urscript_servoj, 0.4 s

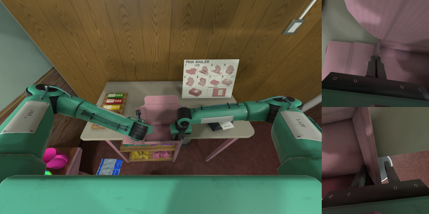R joints 72 36 -103 120 69 -78 85, 411 -107 880, -5 1 -100, 4 -100 -1, 46. L joints 80 31 -118 126 31 -79 112, 468 102 892, 52 0 -85, 1 -100 0, 2. Torso joints 721. Base. Head 0 50. Camera 132 0 1507, 64 0 -77, 0 -100 0
servoj([1.2636, 0.6235, -1.7912, 2.0878, 1.1997, -1.3557, 1.4879]) # right
rq_move(148) # right
servoj([1.3955, 0.5355, -2.0645, 2.2024, 0.5339, -1.3834, 1.9593]) # left
rq_move(251) # left
set_torso([0.721])
set_base([0.000, 0.000, 0.0000])
set_head([0.0006, 0.8713])

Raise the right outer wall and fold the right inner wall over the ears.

servoj([1.2647, 0.6079, -1.7988, 2.0757, 1.2043, -1.3795, 1.4973]) # right
rq_move(254) # right
servoj([1.3946, 0.5354, -2.0649, 2.2005, 0.5311, -1.3890, 1.9638]) # left
rq_move(255) # left
set_base([0.000, 0.000, 0.0003])
